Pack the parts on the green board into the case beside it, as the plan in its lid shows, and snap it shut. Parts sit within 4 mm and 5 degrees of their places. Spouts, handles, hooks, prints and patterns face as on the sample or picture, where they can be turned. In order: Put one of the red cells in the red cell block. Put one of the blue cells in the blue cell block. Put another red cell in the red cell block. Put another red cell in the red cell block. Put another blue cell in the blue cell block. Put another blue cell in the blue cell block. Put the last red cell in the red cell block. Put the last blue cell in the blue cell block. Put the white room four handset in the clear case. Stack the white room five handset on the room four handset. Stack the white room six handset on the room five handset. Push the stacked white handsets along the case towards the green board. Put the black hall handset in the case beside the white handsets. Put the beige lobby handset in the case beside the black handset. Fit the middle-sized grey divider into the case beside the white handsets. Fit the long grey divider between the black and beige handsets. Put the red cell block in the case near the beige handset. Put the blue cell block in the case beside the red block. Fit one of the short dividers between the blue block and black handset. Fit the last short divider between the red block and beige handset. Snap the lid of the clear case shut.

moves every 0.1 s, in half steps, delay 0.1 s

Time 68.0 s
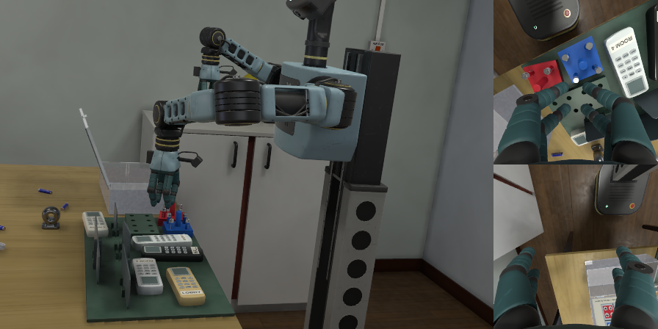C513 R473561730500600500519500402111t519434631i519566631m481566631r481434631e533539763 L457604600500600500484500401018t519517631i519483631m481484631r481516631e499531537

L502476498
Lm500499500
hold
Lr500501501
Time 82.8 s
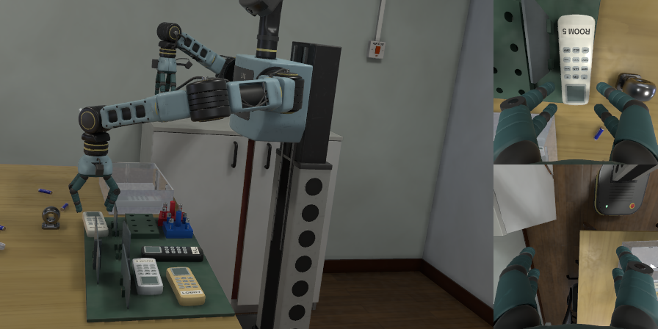C513 R432561768500600500529500404111t519434631i519566631m481566631r481434631e489539807 L413615601500600500406500465058t519537631i519463631m481463631r481537631e482538575

L502516500
L502530500
L502542500
L502542498
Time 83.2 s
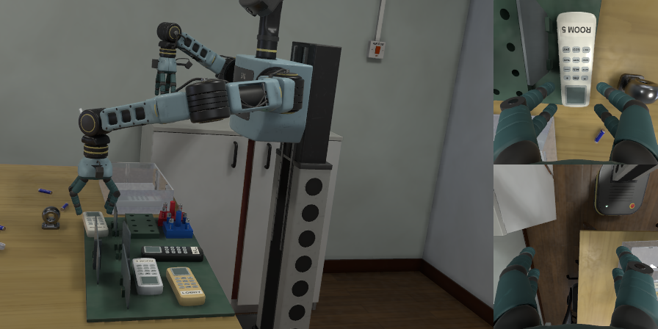C513 R432561768500600500529500404111t519434631i519566631m481566631r481434631e489539807 L413618602500600500406500465058t519537631i519463631m481463631r481537631e482539576

L504532498
L504518498500500502500
hold
hold
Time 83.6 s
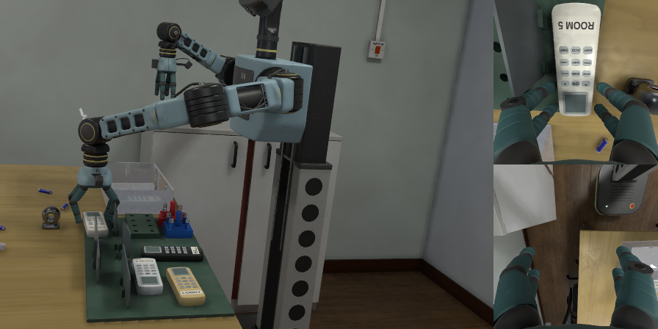C513 R432561768500600500529500404111t519434631i519566631m481566631r481434631e489539807 L414622601500600500406500465058t519537631i519463631m481463631r481537631e481541576

hold
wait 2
Lt500494500i500506500m500506500r500494500
Lt500498500i500503500m500503500r500497500
Lt500493499i500512499m500512499r500488499
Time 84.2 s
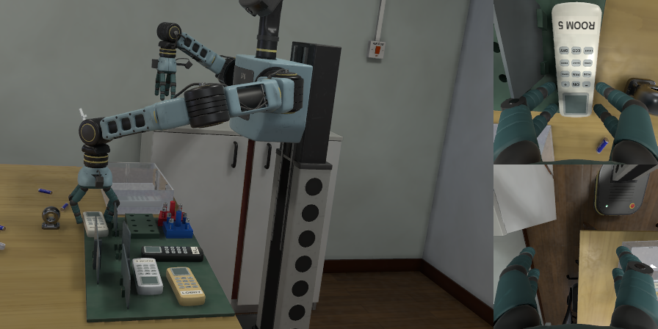C513 R432561768500600500529500404111t519434631i519566631m481566631r481434631e489539807 L414622601500600500406500465052t519534631i519466631m481466631r481534631e482541576

Lt500495500i500505500m500505500r500495500
Lt500495500i500501500m500501500r500500501
Lt500495499i500508499m500508499r500492499
Lt500489497i500519495m500519495r500481495
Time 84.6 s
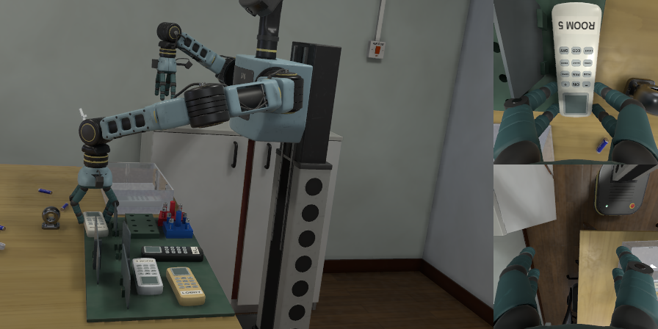C513 R432561768500600500529500404111t519434631i519566631m481566631r481434631e489539807 L414622601500600500406500465046t519531631i519469631m481469631r481531631e482541576

Lt500483495i500529491m500529491r500472491
L502496500
L502474500
L502446500
L502414500
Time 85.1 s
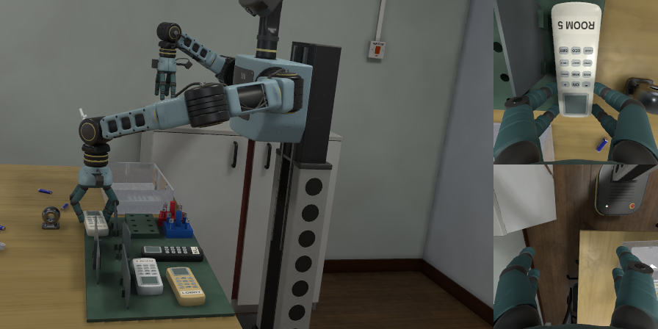C513 R432561768500600500529500404111t519434631i519566631m481566631r481434631e489539807 L414620601500600500406500465044t519530630i519470631m481470631r481530631e482540576

L506394500
L520402500500494500500
L538422500500486500500
L570450503500464498500
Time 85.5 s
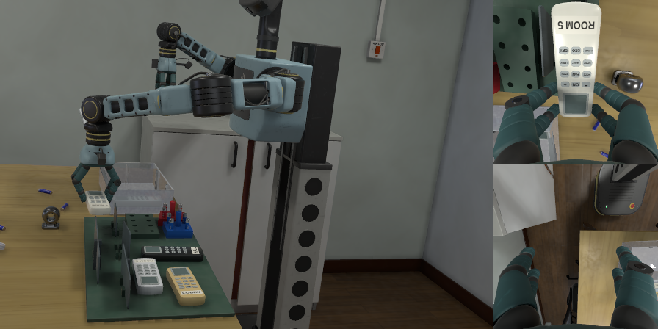C513 R432561768500600500529500404111t519434631i519566631m481566631r481434631e489539807 L416605602499600500407499463044t519530630i519470631m481470631r481530631e485534572

L600470505500444498500
L622486513500426498500
L626492525500416500500e576490457
L602498547500412500500e548490474
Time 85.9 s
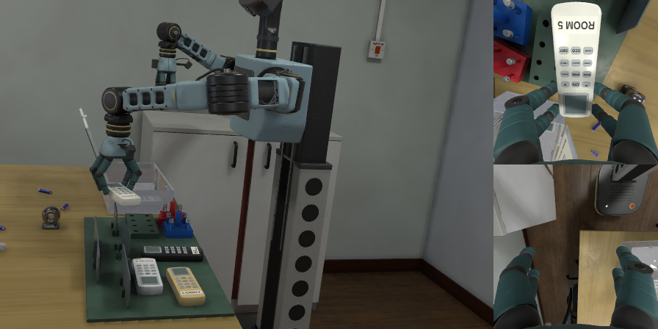C513 R432561768500600500529500404111t519434631i519566631m481566631r481434631e489539807 L431602603499600500424499435044t519530630i519470631m481470631r481530631e496532565

L567500567502410498500
L527500590502408498500
L495500608502406498500
L465500628500404498500
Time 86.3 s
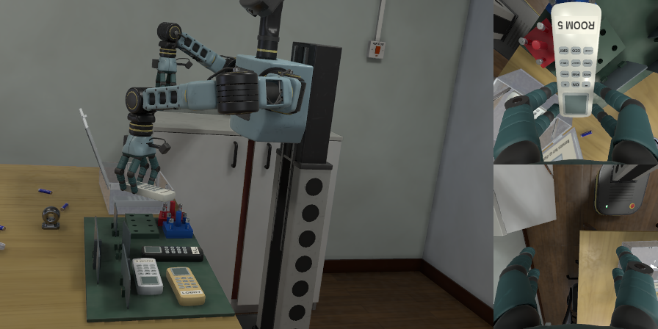C513 R432561768500600500529500404111t519434631i519566631m481566631r481434631e489539807 L438602615499600499462499407044t519530630i519470631m481470631r481530631e495531566

L445500640500404500500
L439500640502410500500
L441500628502420502500
L455500598502434502500
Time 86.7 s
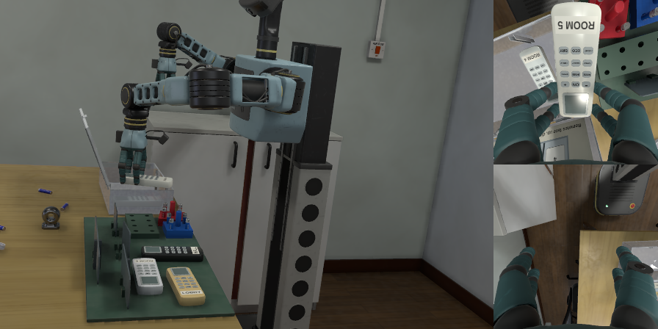C513 R432561768500600500529500404111t519434631i519566631m481566631r481434631e489539807 L429602635500600499509499400044t519530630i519470631m481470631r481530631e479532579

L469502568502448502500
L480510546502466502500
L484518534
L490518522
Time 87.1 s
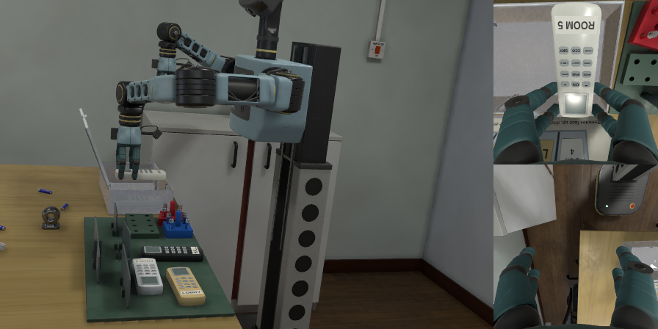C513 R432561768500600500529500404111t519434631i519566631m481566631r481434631e489539807 L425603644500600500531500405044t519530630i519470631m481470631r481530631e472533586

hold
hold
hold
L502500500
hold
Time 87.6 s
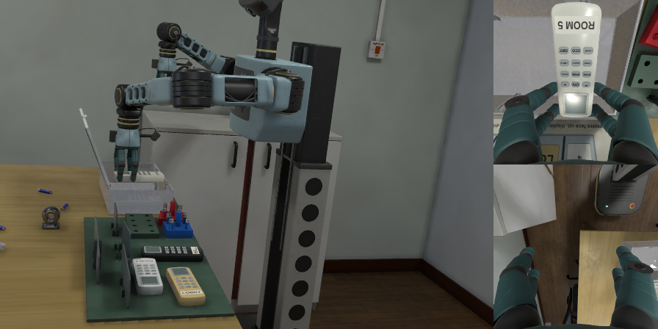C513 R432561768500600500529500404111t519434631i519566631m481566631r481434631e489539807 L424605646500600500532500405044t519530630i519470631m481470631r481530631e472534588

L502502500
L502508498
L502520496
L502536496e496508506
L502550498e494516510
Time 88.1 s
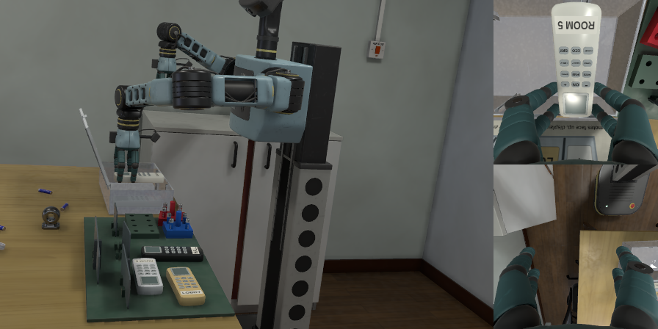C513 R432561768500600500529500404111t519434631i519566631m481566631r481434631e489539807 L424606646500600500532500405044t519530630i519470631m481470631r481530631e471535588

L502556498
L502552500
L502542498500500502500
L504532498
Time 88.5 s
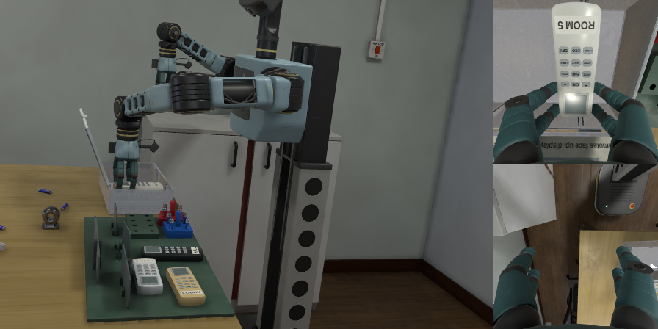C513 R432561768500600500529500404111t519434631i519566631m481566631r481434631e489539807 L424615646500600500532500405044t519530630i519470631m481470631r481530631e471538589

L504520498
hold
hold
hold
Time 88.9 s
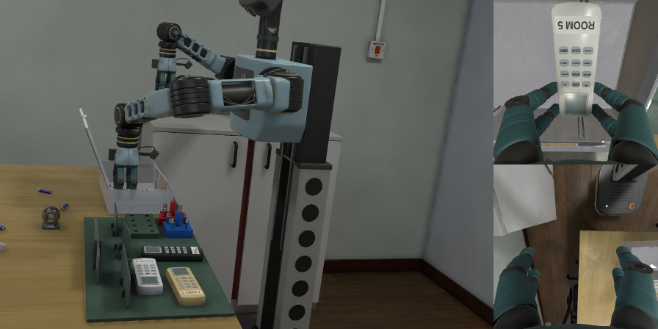C513 R432561768500600500529500404111t519434631i519566631m481566631r481434631e489539807 L424618646499600500532500405044t519530630i519470631m481470631r481530631e471539589

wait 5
L502500498t500492499i500514497m500514497r500486497
Lt500499500i500500499m500500501r500501500
Lt500502500i500498500m500498500r500502500
L502494498t500504500i500496500m500496500r500504500
L504474498t500504500i500497500
L504450496r500503500
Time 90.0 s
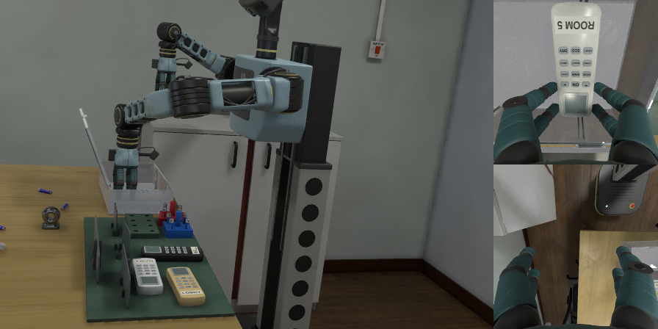C513 R432561768500600500529500404111t519434631i519566631m481566631r481434631e489539807 L424618646499600500532500405050t519533631i519466631m481466631r481533631e471539589

L508426484i500498500m500498500
L512414464t500501500
L525422426r500501500
L535440390500502498500
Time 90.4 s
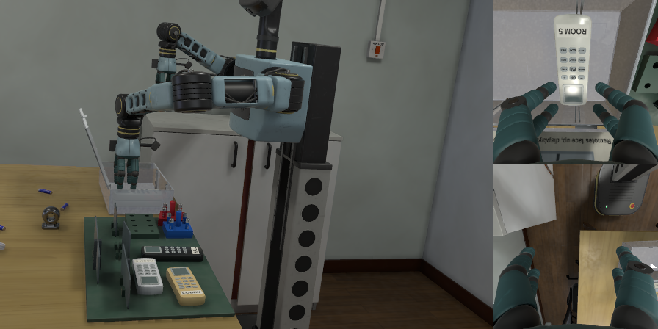C513 R432561768500600500529500404111t519434631i519566631m481566631r481434631e489539807 L425608643499600500532500405054t519535631i519464631m481465631r481535631e474534584

L543464360
L549482342
L553494334500502498500
L553498330e619498423
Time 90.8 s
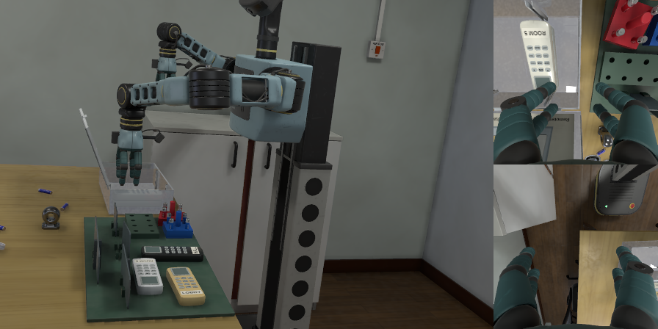C513 R432561768500600500529500404111t519434631i519566631m481566631r481434631e489539807 L431602623499600500531501405055t519536631i519464631m481464631r481535631e489532570

L555500330e621496435
L555500328498502500500
L555502328498504500500
L555500328
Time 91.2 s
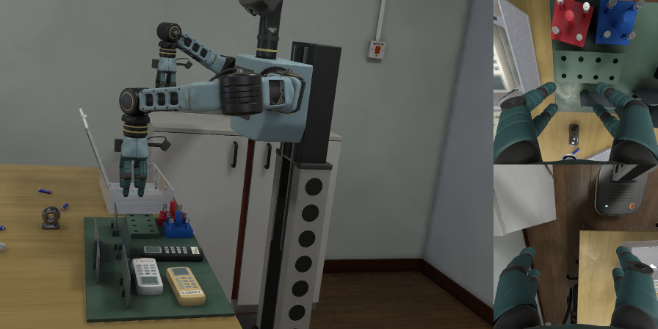C513 R432561768500600500529500404111t519434631i519566631m481566631r481434631e489539807 L438601597499600501530501405055t519536631i519464631m481464631r481535631e507531560

L555500328
L553500328498502498500
L555502328498502498500
L555502328
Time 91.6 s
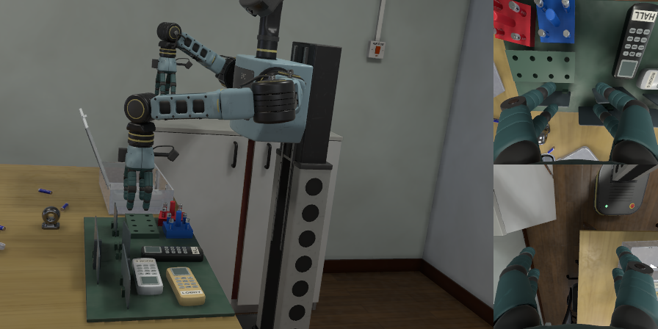C513 R432561768500600500529500404111t519434631i519566631m481566631r481434631e489539807 L446601572499600501529501404055t519536631i519464631m481464631r481535631e522533557

L555502328498502498500
L555502330498502500500
L551504342
L547510358498502500500
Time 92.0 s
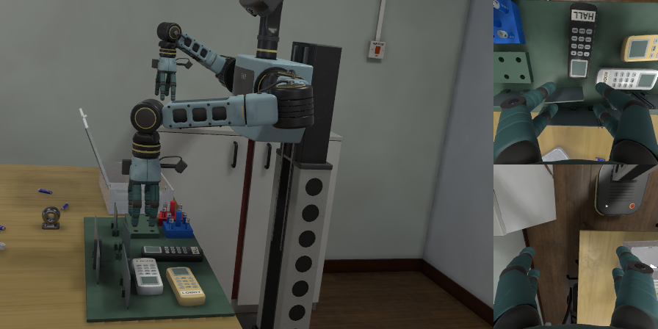C513 R432561767500600500529500404111t519434631i519566631m481566631r481434631e489539807 L454602547500600501528501404055t519536631i519464631m481464631r481535631e529534557

L539522380e496500498
L531536402e486502498
L523550430e482502500
L516554456
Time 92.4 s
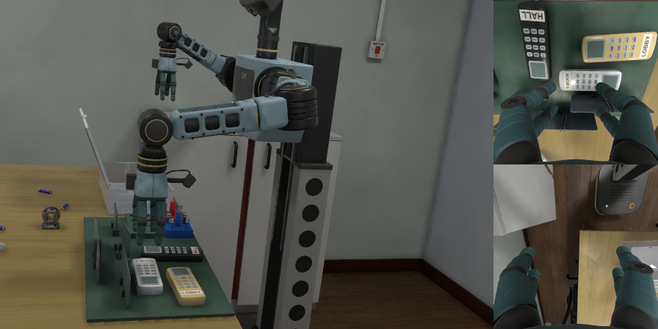C513 R432561767500600500529500404111t519434631i519566631m481566631r481434631e489538807 L459605529500600501527501404055t519536631i519464631m481464631r481535631e528535557

L510542476
L506526490
hold
hold
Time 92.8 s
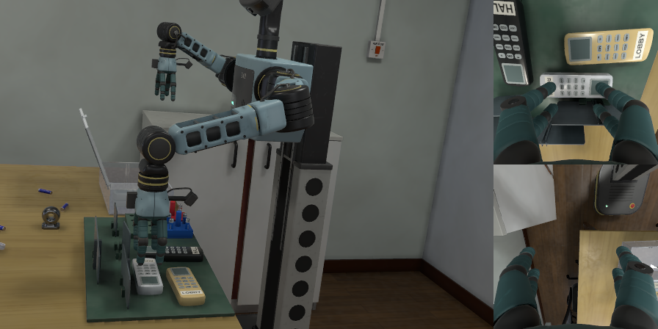C513 R432561767500600500529500404111t519434631i519566631m481566631r481434631e489538807 L461611524500600500527500404055t519536631i519464631m481464631r481535631e527535557

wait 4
L500498502
hold
hold
L500500502t500512500i500488500m500488500r500512500
L500504502500502500500t500524500i500476500m500476500r500524500
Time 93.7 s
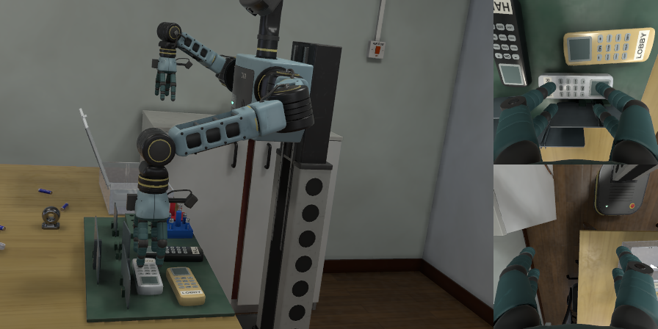C513 R432561767500600500529500404111t519434631i519566631m481566631r481434631e489538807 L460612524500600500527500404056t519536631i519464631m481464631r481536631e527535557

L500506502t500523500i500476500m500476500r500524500
L500508502t500515500
L502508502
L502512502
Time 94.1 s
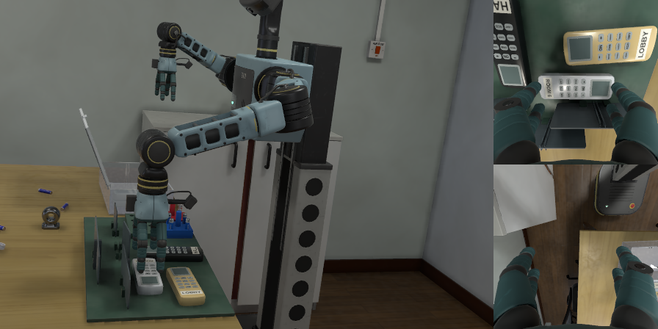C513 R432561767500600500529500404111t519434631i519566631m481566631r481434631e489538807 L460613525500600500526500403105t519561631i519440631m481440631r481560631e526536557

L502520502
L502528502r500501500
L502524502
hold
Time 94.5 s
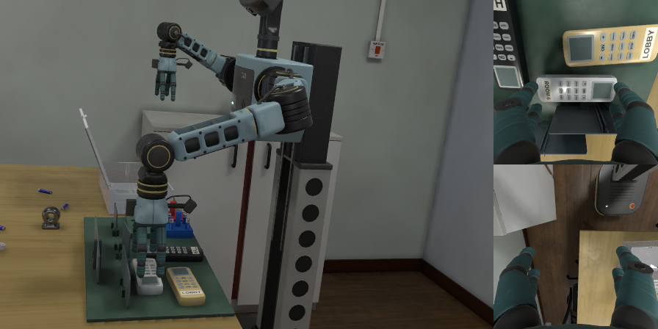C513 R432561767500600500529500404111t519434631i519566631m481566631r481434631e489538807 L460616525500600500526500403107t519562631i519439631m481439631r481562631e525536557

hold
hold
hold
L502500500
L502502500
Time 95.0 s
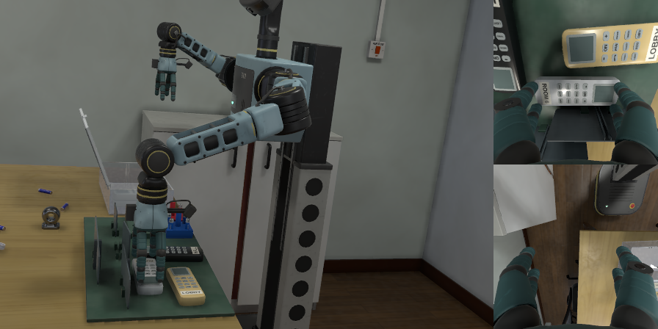C513 R432561767500600500529500404111t519434631i519566631m481566631r481434631e489538807 L460617525500600500526500403107t519562631i519439631m481439631r481562631e525537557

hold
L502504502
L502504500
L504504492
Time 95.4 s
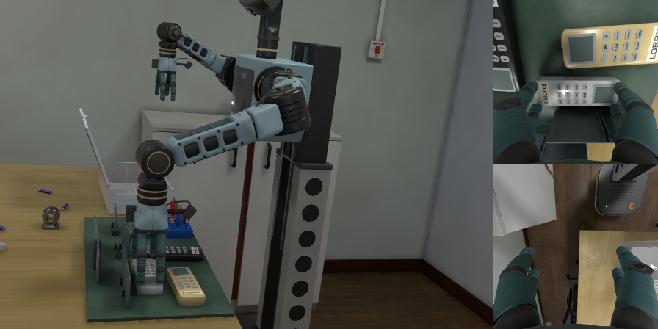C513 R432561767500600500529500404111t519434631i519566631m481566631r481434631e489538807 L460618525500600500526500403107t519562631i519439631m481439631r481562631e525537557

L506504480
L508502472
L510502466
L510502464
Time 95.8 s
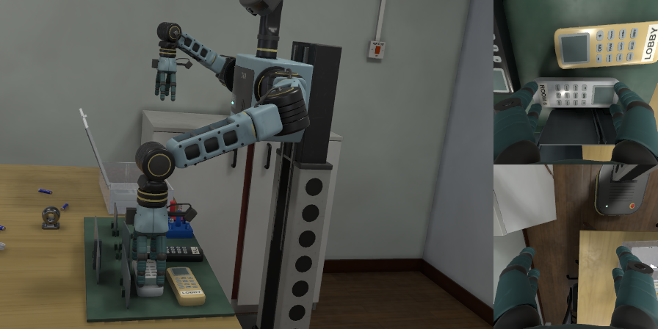C513 R432561768500600500529500404111t519434631i519566631m481566631r481434631e489538807 L461618522500600500526500403107t519562631i519438631m481438631r481562631e524537557

L510502464
L510502464
L512502464
L512502464t500500499
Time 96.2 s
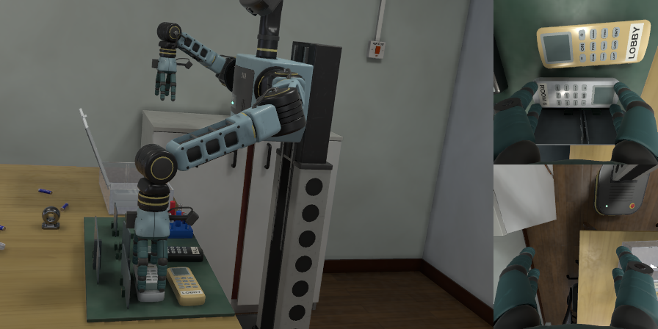C513 R432561768500600500529500404111t519434631i519566631m481566631r481434631e489538807 L463618516500600500526500403108t519562631i519438631m481438631r481562631e522538557

L512502464
L512502464
L512502464
L512502464
